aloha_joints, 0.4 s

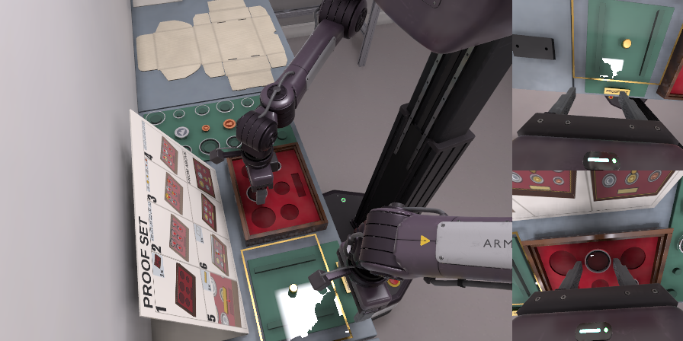R joints 0 0 -35 83 2 -82 41, 379 -11 44, 0 0 -100, -15 -99 0, 58. L joints 74 66 -123 110 -45 -21 118, 314 308 99, 0 -1 -100, -15 -99 1, 81. Torso joints 942. Base. Camera 562 462 822, -21 -55 -81, -93 37 -1
[1.285, 1.157, -2.152, 1.918, -0.781, -0.367, 2.064, 0.74, -0.007, 0.000, -0.612, 1.441, 0.041, -1.429, 0.719, 0.53, 0.942, 0.000, 0.000, 0.000]

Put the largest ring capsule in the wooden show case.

[1.285, 1.156, -2.151, 1.919, -0.782, -0.367, 2.065, 0.74, -0.066, 0.038, -0.514, 1.579, 0.005, -1.499, 0.658, 0.61, 0.942, 0.000, 0.000, 0.000]
